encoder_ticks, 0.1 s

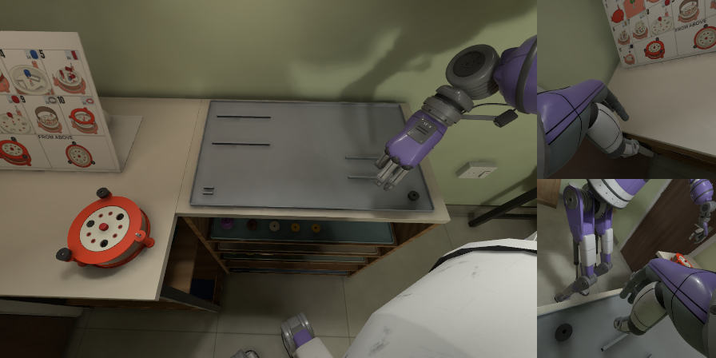R joints 99 98 -110 103 128 -68 -116, 241 -394 77, -1 7 -100, -19 98 7, 32, tips 15 24 125, 24 70 126, 6 70 125, -10 40 66. L joints 94 92 -92 111 57 -41 45, 440 445 133, 0 0 -100, -98 -18 0, 22, tips 15 -21 124, 15 -72 125, 6 -43 74, -10 -40 66. Torso joints 463. Base. Head -29 60. Camera 130 -33 534, 44 -25 -86, -49 -87 0
3176,3166,791,3224,3505,1275,730,32,15,24,125,24,70,126,6,70,125,-10,40,66,3118,3098,1005,3309,2693,1577,2564,22,15,-21,124,15,-72,125,6,-43,74,-10,-40,66,463,0,0,2048,1716,2727

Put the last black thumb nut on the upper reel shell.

3155,3164,783,3132,3509,1208,604,31,15,23,125,24,70,126,6,70,125,-10,40,66,3118,3097,1004,3308,2693,1577,2564,21,15,-21,124,15,-72,125,6,-43,74,-10,-40,66,463,0,0,2048,1715,2726
